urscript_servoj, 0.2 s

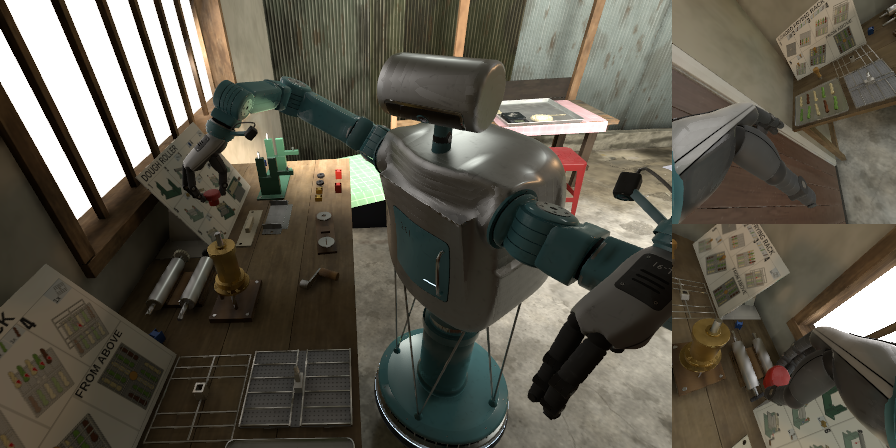R joints 143 58 -107 106 88 -75 45, 561 -286 241, 0 -1 -100, 100 4 0, 31, tips 16 21 124, 20 67 125, 4 66 125. L joints -61 82 135 120 104 -108 25, 328 440 306, 0 0 -100, -100 0 0, 96, tips 15 12 123, 21 -106 124, 4 -106 125. Torso joints 186. Base. Camera 631 523 642, -36 -74 -56, -88 47 -6
servoj([2.4999, 1.0207, -1.8592, 1.8475, 1.5285, -1.3048, 0.7919]) # right
rq_move(173) # right
set_thumb([0.016, 0.021, 0.124]) # right
set_index([0.020, 0.067, 0.125]) # right
set_middle([0.004, 0.066, 0.125]) # right
servoj([-1.0605, 1.4332, 2.3497, 2.0885, 1.8227, -1.8902, 0.4407]) # left
rq_move(0) # left
set_thumb([0.015, 0.012, 0.123]) # left
set_index([0.021, -0.106, 0.124]) # left
set_middle([0.004, -0.106, 0.125]) # left
set_torso([0.186])
set_base([0.000, 0.000, 0.0000])

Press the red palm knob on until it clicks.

servoj([2.4935, 0.8861, -1.8471, 1.8086, 1.5665, -1.2789, 0.8424]) # right
rq_move(214) # right
set_thumb([0.017, 0.049, 0.116]) # right
set_index([0.020, 0.050, 0.120]) # right
set_middle([0.004, 0.056, 0.122]) # right
servoj([-1.0621, 1.4301, 2.3460, 2.0907, 1.8228, -1.8854, 0.4397]) # left
